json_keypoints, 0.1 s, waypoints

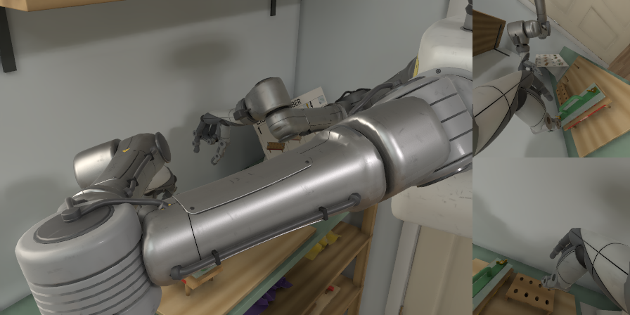R 612 -120 255, 25 19 -95, 95 -23 21, 27, tips 14 20 134, 16 81 136, 7 47 80, -11 44 72. L 567 149 252, 35 -26 -90, 18 96 -20, 27, tips 14 -21 134, 16 -81 135, 7 -47 80, -11 -43 71. Camera 44 778 759, 42 -79 -44, -88 -48 2
{"right": {"points": [581.4, -142.3, 368.9, 589.3, -114.6, 250.0, 634.4, -125.6, 259.9], "thumb": [13.6, 20.5, 134.4], "index": [16.0, 81.3, 135.6], "middle": [6.8, 46.9, 80.5], "ring": [-10.7, 43.6, 71.8]}, "left": {"points": [525.9, 180.2, 360.1, 571.6, 172.3, 246.9, 563.1, 126.7, 256.6], "thumb": [13.6, -20.5, 134.2], "index": [16.4, -80.9, 135.3], "middle": [6.6, -47.3, 80.2], "ring": [-10.9, -43.4, 71.3]}}

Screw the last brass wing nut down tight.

{"right": {"points": [581.5, -142.3, 368.9, 589.5, -114.6, 250.1, 634.2, -125.5, 259.9], "thumb": [13.4, 20.5, 134.4], "index": [15.7, 80.7, 135.5], "middle": [6.7, 47.0, 80.7], "ring": [-10.7, 44.4, 71.3]}, "left": {"points": [525.8, 180.1, 360.1, 571.5, 172.0, 247.0, 563.1, 127.0, 256.5], "thumb": [13.5, -21.0, 134.1], "index": [16.6, -80.8, 135.4], "middle": [6.6, -47.2, 80.2], "ring": [-10.9, -43.3, 70.6]}}
